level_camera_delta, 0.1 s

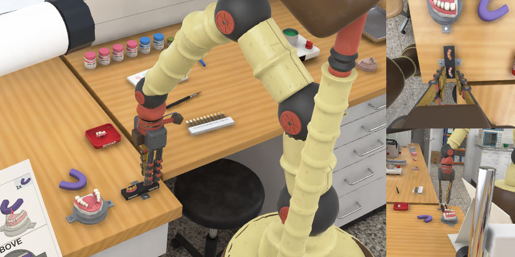R -26 1233 1276, 1 100 -1, -54 1 84, 25. Base. Camera 1288, 5 64 77, 100 -8 0

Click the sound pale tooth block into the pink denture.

R501511500500500500500 B500500500
